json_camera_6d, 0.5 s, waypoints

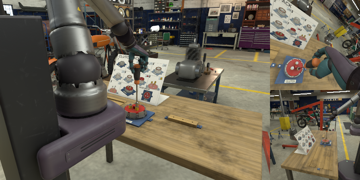R 12 -100 934, -2 94 33, 79 -19 58, 37, tips 15 21 124, 23 73 126, 6 73 125, -10 40 66, -22 39 60. Base. Camera 489, 0 -94 -34
{"arm": {"position": [0.012, -0.100, 0.934], "rotation": [-0.615, -0.273, 0.740, 0.789, -0.194, 0.583], "gripper": 0.037, "thumb": [0.015, 0.021, 0.124], "index": [0.023, 0.073, 0.126], "middle": [0.006, 0.073, 0.125], "ring": [-0.010, 0.040, 0.066], "little": [-0.022, 0.039, 0.060]}, "base": [0.000, 0.000, 0.000]}

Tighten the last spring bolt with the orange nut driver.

{"arm": {"position": [0.011, -0.102, 0.935], "rotation": [-0.943, -0.119, 0.310, 0.332, -0.326, 0.885], "gripper": 0.037, "thumb": [0.015, 0.020, 0.124], "index": [0.023, 0.073, 0.126], "middle": [0.006, 0.074, 0.125], "ring": [-0.010, 0.040, 0.066], "little": [-0.021, 0.039, 0.060]}, "base": [0.000, 0.000, 0.000]}
